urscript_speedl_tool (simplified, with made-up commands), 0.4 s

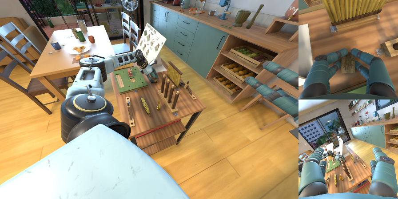R 291 154 177, -9 7 99, 92 38 5, 112, tips 19 -66 131, 19 66 131, -19 66 131, -19 -66 131. L 45 503 635, 58 82 4, 7 0 -100, 6, tips 19 14 128, 19 -9 127, -19 -22 131, -19 22 130. Base. Head 49 50. Camera 541, 0 77 64, 100 0 0

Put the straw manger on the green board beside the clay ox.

right: speedl(in_tool([0.000, 0.000, 0.000, 0.00, 0.00, 0.00]), a=5)
right: rq_move(0)
right: set_thumb([0.000, 0.000, 0.000])
right: set_index([0.000, 0.000, 0.000])
right: set_middle([0.000, 0.000, 0.000])
right: set_ring([0.000, 0.000, 0.000])
left: speedl(in_tool([0.007, 0.001, -0.010, 0.00, 0.00, 0.00]), a=5)
left: rq_move(241)
left: set_thumb([0.000, 0.000, 0.000])
left: set_index([0.000, 0.000, 0.000])
left: set_middle([0.000, 0.002, -0.002])
left: set_ring([0.000, -0.002, -0.002])
set_base([0.000, 0.000, 0.000])
set_head([0.00, 0.00])
